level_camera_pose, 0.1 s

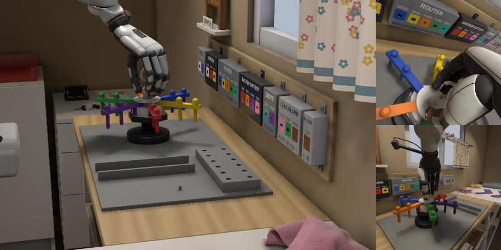R -122 417 1825, -1 100 0, 91 1 -42, 40, tips 21 36 176, 30 97 178, 5 97 178, -18 98 172, -39 100 155. Base. Camera 583, 0 28 96, 100 0 0
R470604706499600500591501458040t500500500i500500500m500500500r500500500l500500500 B500500500

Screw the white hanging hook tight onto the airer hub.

R469604706499600501599501485040
